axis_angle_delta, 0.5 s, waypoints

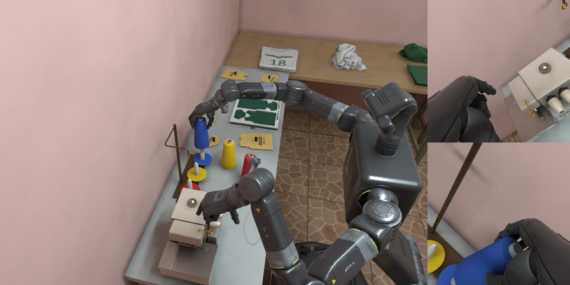R 696 -200 239, 10 1 -100, 97 22 9, 47, tips 13 21 124, 23 82 125, 4 84 126, -13 76 121, -28 78 109. L 493 325 346, 0 0 -100, -100 0 0, 72, tips 15 12 123, 15 -105 124, 6 -43 74, -10 -40 66, -21 -39 59. Base. Camera 362 848 1127, 19 -72 -67, -97 -25 -1

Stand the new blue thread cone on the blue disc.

right position: 0.0 0.2 -6.7; rotation: -0.08 -0.98 -0.16 0.1; gripper: 3.2; thumb: 0.3 3.9 -1.5; index: -0.2 -2.3 -0.4; middle: 0.1 -1.4 -0.2; ring: 0.1 -0.4 -0.1; little: 0.0 0.0 0.0
left position: 0.0 0.0 0.0; gripper: 7.2; thumb: 0.0 0.0 0.0; index: 0.0 0.0 0.0; middle: 0.0 0.0 0.0; ring: 0.0 0.0 -0.1; little: 0.0 0.0 0.0
base: 0.0 0.0 0.0
